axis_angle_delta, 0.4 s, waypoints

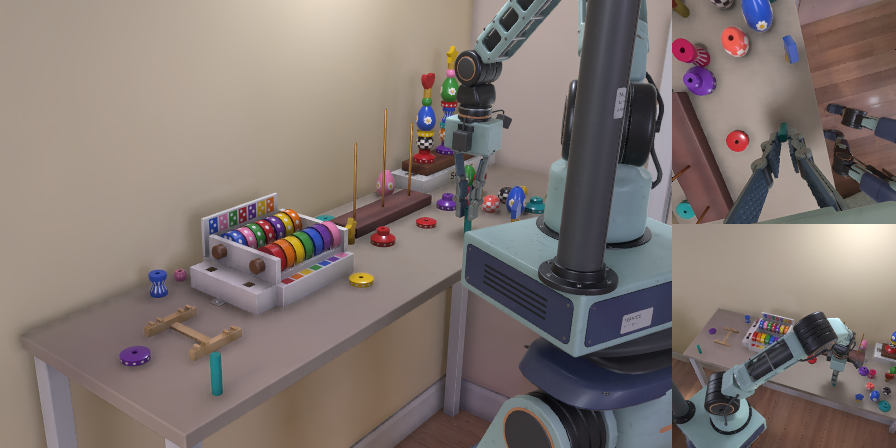R 492 -150 62, 0 0 -100, -92 -38 0, 14. Base. Camera -671 772 591, 82 -44 -36, -47 -88 1

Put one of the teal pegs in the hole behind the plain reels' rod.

position: -0.6 3.8 4.6; rotation: 0.28 0.45 -0.85 0.3; gripper: 0.7
base: 0.0 0.0 0.0
